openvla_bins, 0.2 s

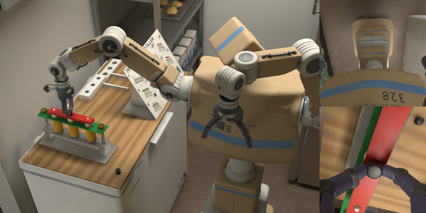R -392 23 1862, 5 78 63, 12 -63 77, 14, tips 0 -13 145, 0 17 146. L 215 106 1379, 6 78 63, -93 -18 31, 126, tips 0 75 146, 0 -74 147. Base. Camera 1390, -5 -78 -63

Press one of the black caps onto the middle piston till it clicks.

129 127 127 128 128 128 0 128 128 128 128 128 128 129 128 128 128 128 128 255 128 128 128 128 128 128 128 128 128
